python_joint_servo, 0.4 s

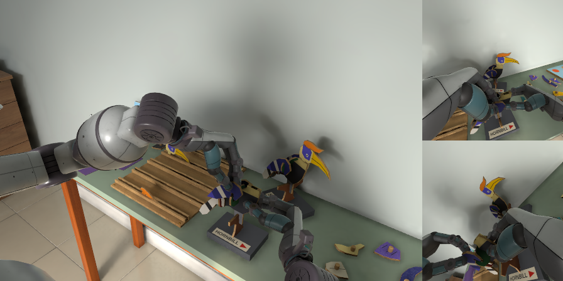R joints 39 31 -4 117 81 -43 57, 696 -135 137, 9 100 -1, 99 -9 -14, 1, tips 21 44 153, 34 64 154, 8 68 155. L joints 91 26 -52 125 39 -93 79, 669 -80 198, 5 -40 -91, -100 1 -6, 0, tips 21 -46 152, 33 -67 154, 10 -67 154. Torso joints 347. Base. Camera 115 -422 697, 70 51 -51, 59 -80 1
right.servo_j([0.685, 0.536, -0.062, 2.050, 1.408, -0.758, 0.995])
right.gripper.move(0.001)
right.move_thumb(0.021, 0.044, 0.153)
right.move_index(0.034, 0.064, 0.154)
right.move_middle(0.008, 0.068, 0.155)
left.servo_j([1.592, 0.460, -0.903, 2.178, 0.686, -1.631, 1.376])
left.gripper.move(0.000)
left.move_thumb(0.021, -0.046, 0.152)
left.move_index(0.033, -0.067, 0.154)
left.move_middle(0.010, -0.067, 0.154)
torso.move(0.347)
base.move(0.000, 0.000, 0.000)

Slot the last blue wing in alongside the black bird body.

right.gripper.move(0.000)
right.move_thumb(0.024, 0.060, 0.148)
right.move_index(0.031, 0.054, 0.151)
right.move_middle(0.008, 0.062, 0.151)
left.servo_j([1.582, 0.459, -0.925, 2.189, 0.638, -1.637, 1.392])
left.move_thumb(0.023, -0.071, 0.142)
left.move_index(0.031, -0.056, 0.149)
left.move_middle(0.008, -0.054, 0.148)
